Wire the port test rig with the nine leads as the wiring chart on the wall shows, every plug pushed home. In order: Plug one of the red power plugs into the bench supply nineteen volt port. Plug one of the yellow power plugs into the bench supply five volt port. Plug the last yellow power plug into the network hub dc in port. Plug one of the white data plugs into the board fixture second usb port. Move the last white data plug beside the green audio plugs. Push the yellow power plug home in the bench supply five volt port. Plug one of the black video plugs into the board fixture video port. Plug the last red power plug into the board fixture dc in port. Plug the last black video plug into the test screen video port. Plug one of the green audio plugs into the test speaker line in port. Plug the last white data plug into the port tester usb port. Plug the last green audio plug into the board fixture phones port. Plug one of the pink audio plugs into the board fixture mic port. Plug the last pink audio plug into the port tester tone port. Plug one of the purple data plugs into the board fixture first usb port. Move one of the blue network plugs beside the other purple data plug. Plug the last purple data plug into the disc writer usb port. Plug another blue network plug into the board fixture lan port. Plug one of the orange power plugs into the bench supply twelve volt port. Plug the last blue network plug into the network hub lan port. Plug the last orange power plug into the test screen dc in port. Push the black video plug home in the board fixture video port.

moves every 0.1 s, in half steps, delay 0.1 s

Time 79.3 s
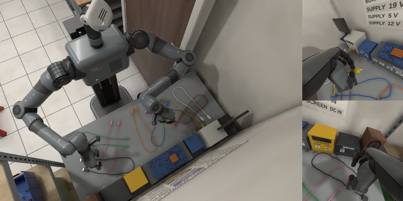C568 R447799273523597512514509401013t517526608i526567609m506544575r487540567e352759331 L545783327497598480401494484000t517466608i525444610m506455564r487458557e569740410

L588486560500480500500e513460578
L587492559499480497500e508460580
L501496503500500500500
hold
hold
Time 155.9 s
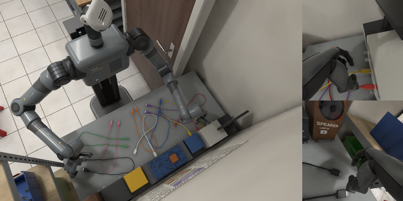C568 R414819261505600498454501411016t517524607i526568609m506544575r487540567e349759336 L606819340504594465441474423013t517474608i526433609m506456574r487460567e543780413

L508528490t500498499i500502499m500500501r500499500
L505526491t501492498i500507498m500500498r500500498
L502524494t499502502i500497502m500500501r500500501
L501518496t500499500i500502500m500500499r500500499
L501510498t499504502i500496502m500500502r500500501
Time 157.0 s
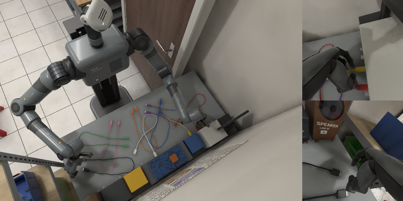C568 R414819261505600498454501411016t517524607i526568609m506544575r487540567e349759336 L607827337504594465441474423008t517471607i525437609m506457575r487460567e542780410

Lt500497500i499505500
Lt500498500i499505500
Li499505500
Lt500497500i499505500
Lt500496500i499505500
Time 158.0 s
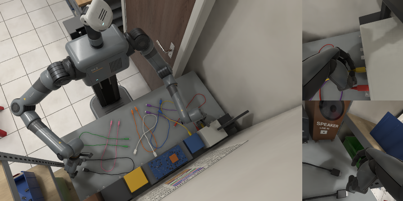C568 R414819261505600498454501411016t517524607i526568609m506544575r487540567e349759336 L608827337504594465441474424000t517463608i524448609m506456574r487460566e542780411

Lt504483490i499516488m500500497r500500497
Lt503489495i499511493m500500497r500500497
Lt503490495m500500497r500500497
Lt503493497i500507496m500500497r500500497
Lm500500497
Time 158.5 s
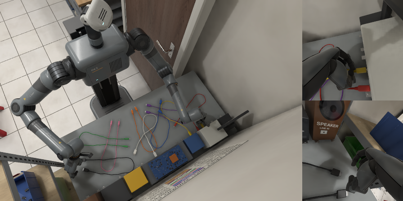C568 R414819261505600498454501411016t517524607i526568609m506544575r487540567e349759336 L607827338504594466441475423000t516459606i524451608m506456569r487460561e543780411

L498500499m500500497r500499497
L501500496i499508495m500500497
L503500493
L504498489m500499498r500499499
L506498485t503490495i499510493r500498499
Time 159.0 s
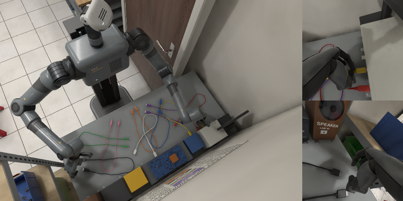C568 R414819261505600498454501411016t517524607i526568609m506544575r487540567e349759335 L608828338504594466441475423000t515460607i524451608m506456564r487459557e543779411

R498500499 L507498481t504488494i499511492
L509498478t505487493i499513491
L507498477t506485491i499515489
L507496475t507483490i499516488
L507498475i499517487
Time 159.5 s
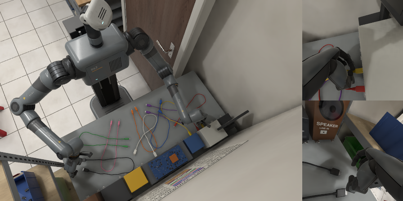C568 R414819262506600498454501411016t517524607i526568609m506544575r487540567e349758336 L608827337504594466442475423000t513459606i524451608m506455563r486457556e543779409

R502504494 L504498478
L499500485
R500504494 L497500492
R500504496 Lt507486492i499516488
L499500491i499516488
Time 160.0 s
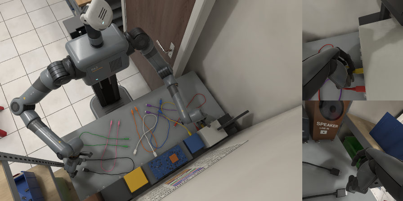C568 R414819262505600498454500411016t517524607i526568609m506544575r487540567e349758336 L608827337505594465442474423000t513454604i524452607m506455563r486457556e543779409

R503502497 L501500492
L502500494i499517487
L501500492
R506504496 Li499516487
R518516492e512502481 L499500491t506496497i500507493m500500503r500501503
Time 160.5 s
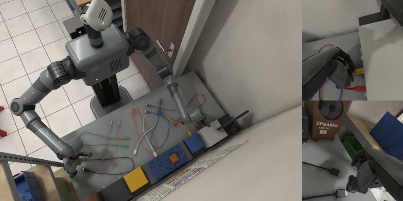C568 R414819262505600498454501411016t517524607i526568609m506544575r487540567e349759336 L608827337504594466441474423000t513454604i524452608m506455563r486457556e543779410

R528526487e519498469 L498498493t505511502i501491500m500502507r500503506
R531528486e522498466 L499486497501500498500t502520503i502480501m500501507r501504508
R528528489500498500500e523498468 L498470506500498496500t505524505i502478502m500500506r500502507
R522528493e519496473 L499456515498498493500t506526506i502478503m500499506r500500505
R517524496e518496477 L501450524502496490500t503510501i501493500
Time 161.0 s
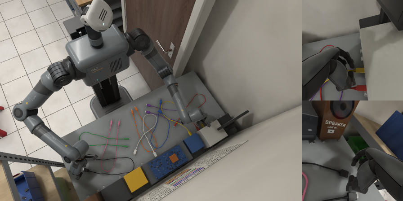C568 R420825259505600498454501411016t517524607i526568609m506544575r487540567e354759328 L608824337506594465441475423006t515469607i525437608m506457571r487461564e543780411

R511522498e514502486 L512446530501492485500t500501500i500501500
R509524499 L520444531502488479500t499497499i500503500
R504522500499498502500 L525444531501486475500
R500516500 L525450529503486475500
R497508501500500500500 L515472517501492485500t500499500
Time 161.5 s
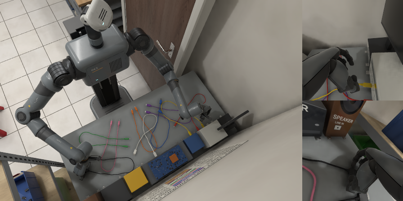C568 R424832258505600498455500411016t517524607i526568609m506544575r487540567e358760325 L612809345524591467445485418017t517477608i526431609m506456575r487460567e544780417

L503492503
hold
hold
Rt500503500i500497500
Rt500505500i500495500
hold
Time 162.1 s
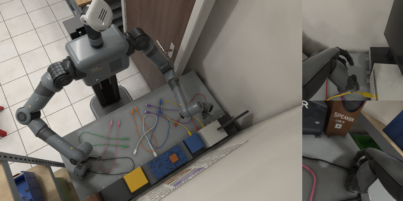C568 R424833258505600498455500411014t517525607i526567609m506544575r487540567e358760325 L615806347531590469447489416016t518476608i526431609m506456575r487460567e545779418

Ri500495500
Rt500502500i500495500
Ri500495500
Rt501503498i500495497m500500499r500500499
R500500500t502514493i499486491m500500497r500500497
